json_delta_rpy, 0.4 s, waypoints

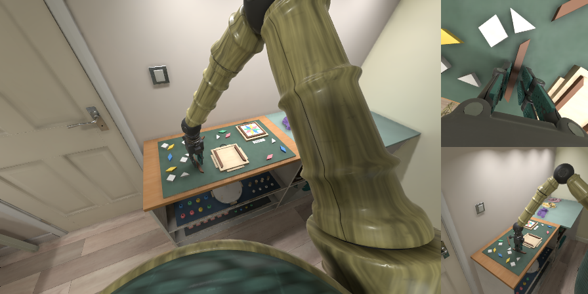R 679 39 44, 0 1 -100, 37 -93 0, 24. Base. Camera 133 -12 642, 73 -10 -68, -14 -99 0

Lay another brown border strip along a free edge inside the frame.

{"arm": {"position": {"x": 0.2, "y": -0.1, "z": -6.2}, "rotation": {"roll": 0.0, "pitch": -0.1, "yaw": 0.0}}}
